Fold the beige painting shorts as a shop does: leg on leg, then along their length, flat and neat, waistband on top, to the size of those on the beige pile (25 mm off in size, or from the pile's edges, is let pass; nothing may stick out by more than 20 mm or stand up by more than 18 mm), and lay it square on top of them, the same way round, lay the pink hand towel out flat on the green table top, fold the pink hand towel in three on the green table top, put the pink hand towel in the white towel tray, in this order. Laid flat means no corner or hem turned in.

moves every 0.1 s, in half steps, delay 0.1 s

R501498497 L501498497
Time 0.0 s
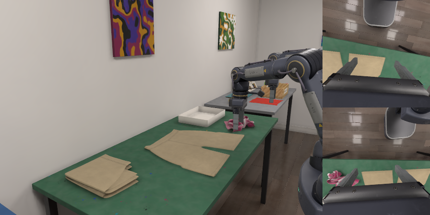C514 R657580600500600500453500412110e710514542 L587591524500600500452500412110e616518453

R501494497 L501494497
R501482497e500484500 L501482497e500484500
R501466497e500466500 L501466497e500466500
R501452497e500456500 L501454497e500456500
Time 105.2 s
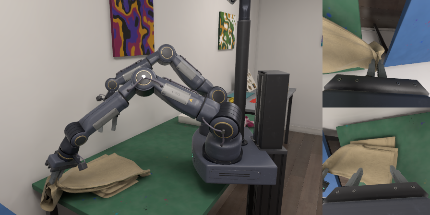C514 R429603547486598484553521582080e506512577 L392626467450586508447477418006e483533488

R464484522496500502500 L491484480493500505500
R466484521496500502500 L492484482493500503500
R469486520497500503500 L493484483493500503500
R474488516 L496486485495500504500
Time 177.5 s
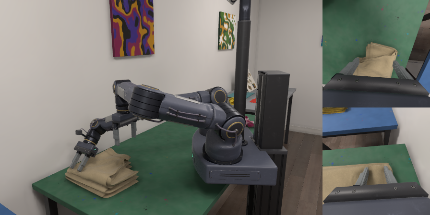C514 R394640519461570441417500555044e490571540 L459601507500600500446500416100e488541434

R496500491
R496500491
R496500491
R499500492
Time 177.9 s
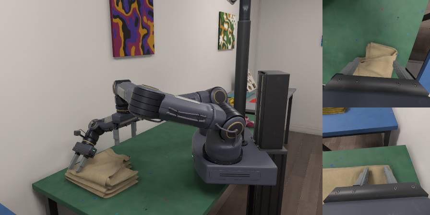C514 R393641517461571441417500555044e489572541 L459601507500600500446500416100e488541434

R499500494
hold
hold
R503498501
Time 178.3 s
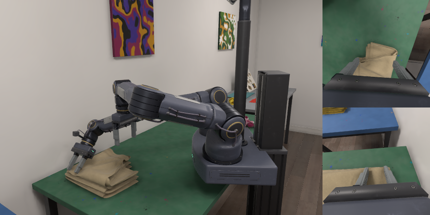C514 R392641515461571441417500555044e489573542 L459601507500600500446500416100e488541434

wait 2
R503502501
R503506501
R503508501
hold
R504508500
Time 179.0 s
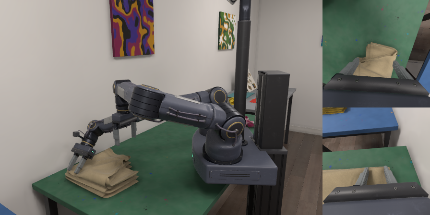C514 R392641515461570441417500555044e489574542 L459601507500600500446500416100e488541434

R504510500
R504510500
R504510500502498499500
R504512500
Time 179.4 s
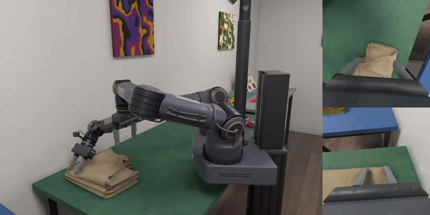C514 R392642515460570441417500555044e489574542 L459601507500600500446500416100e488541434

hold
hold
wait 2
R508498508
R511482511
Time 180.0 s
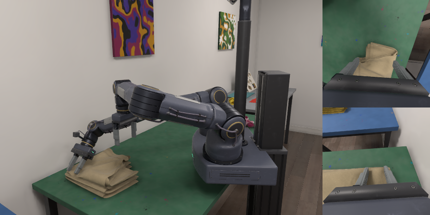C514 R392642515461570440416500555044e489574543 L459601507500600500446500416100e488541434

R511472511503502497500
R511466511
R513472516
R518484521
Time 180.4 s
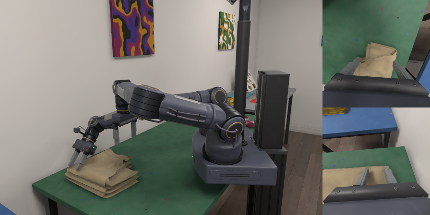C514 R394636517461572442417500556044e490569540 L459601507500600500446500416100e488541434

R518492523
R518494523
R511496515
R504496505
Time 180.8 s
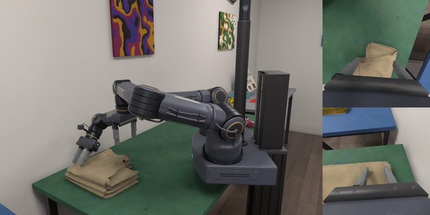C514 R397635522461572442417500556044e491565538 L459601507500600500446500416100e488541434

hold
hold
R503506501
R503514501
R503518501
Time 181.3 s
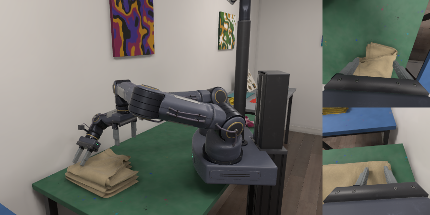C514 R397636522461572442417500556044e491565538 L459601507500600500446500416100e488541434

R503518501
R503518503
R503518503
R503512501
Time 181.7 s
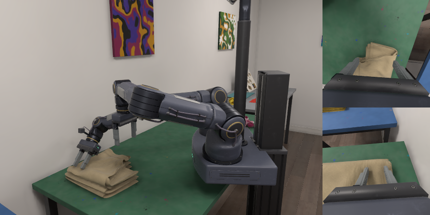C514 R397640522461572442417500556044e490567538 L459601507500600500446500416100e488541434

hold
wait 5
R501502502
R499502498
R498504496
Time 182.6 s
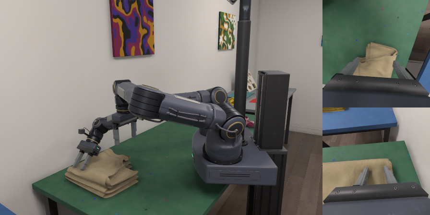C514 R397640522461571441417501556044e490568539 L459601507500600500446500416100e488541434

R498502494
R497502493
R497502493
R497502493
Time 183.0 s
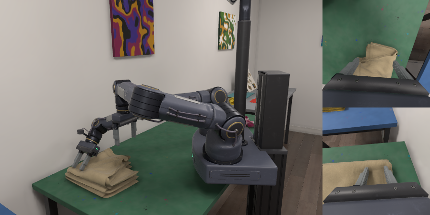C514 R396641521461571442417501556044e490569539 L459601507500600500446500416100e488541434

R499502494
R500502496
R501502497
hold
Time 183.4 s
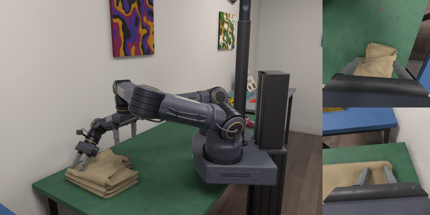C514 R395641520461571442417500556044e490570540 L459601507500600500446500416100e488541434

hold
R502498499 L495506493500486500495
R502494499 L486514488500472500490
R502492499 L483516486500466500500
